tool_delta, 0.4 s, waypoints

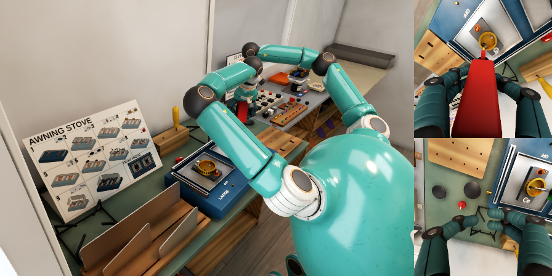R 192 539 1122, -1 100 1, -36 0 -93, 13, tips 0 -16 130, 12 15 130, -12 14 131. L 164 522 977, -2 95 30, -99 1 -11, 35, tips 0 24 144, 12 -28 146, -12 -28 146. Base. Camera 752, 3 55 83, 100 -5 0

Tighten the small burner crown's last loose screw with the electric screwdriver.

R500500500500500500501t500501500i500500500m500500500 L500502500500500500485t500466484i500531489m500530489 B500500500
